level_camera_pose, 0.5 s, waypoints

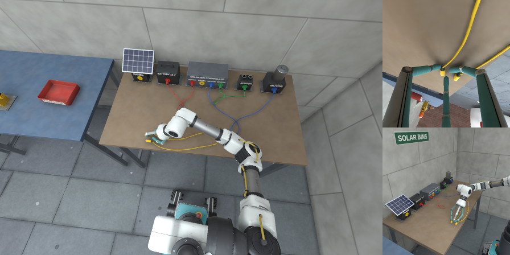R -230 934 384, -56 81 20, -35 -1 -94, 27, tips 0 -23 200, 9 10 196, -20 12 199. Base. Camera 947, 0 91 42, 100 0 0
R442734346444581520465499406027t500500500i500500500m500500500 B500500500

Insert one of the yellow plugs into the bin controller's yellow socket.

R442735346445581521465500406000t500525493i481484493m527484490
